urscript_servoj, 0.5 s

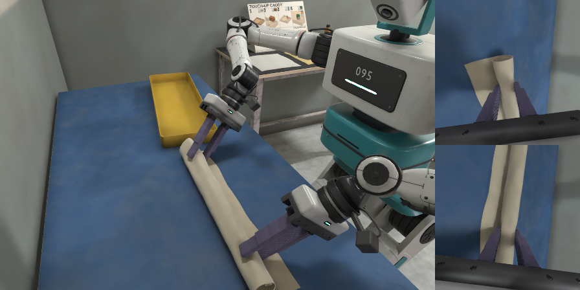R joints 99 55 -108 127 -134 55 -6, 523 -145 35, 66 25 -71, 74 -1 68, 33. L joints 97 64 -106 127 -131 49 -18, 526 190 36, 66 -27 -70, 73 -1 69, 33. Torso joints 251. Base. Camera 726 496 507, -32 -78 -54, -93 38 0
servoj([1.7199, 0.9571, -1.8787, 2.2187, -2.3456, 0.9545, -0.1016]) # right
rq_move(190) # right
servoj([1.6857, 1.1220, -1.8425, 2.2106, -2.2806, 0.8612, -0.3088]) # left
rq_move(190) # left
set_torso([0.251])
set_base([0.000, 0.000, 0.0000])

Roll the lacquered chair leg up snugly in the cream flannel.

servoj([1.6926, 0.9669, -1.8814, 2.2403, -2.4328, 0.9567, -0.0640]) # right
rq_move(160) # right
servoj([1.6805, 1.1298, -1.8698, 2.2331, -2.3682, 0.8483, -0.2452]) # left
rq_move(170) # left
set_torso([0.253])
